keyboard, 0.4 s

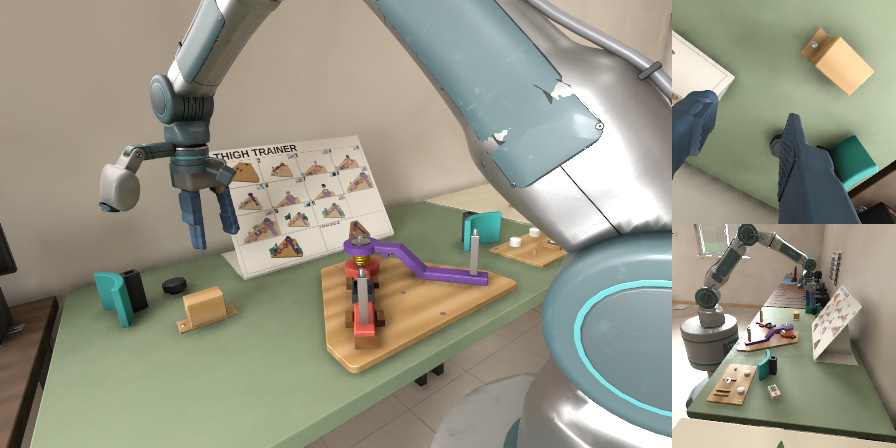R -267 203 612, -8 100 5, -58 0 -81, 59. Base. Camera 321, -2 29 96, 100 7 0

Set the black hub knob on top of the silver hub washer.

> a77 f40 w10 k1 q27 l5
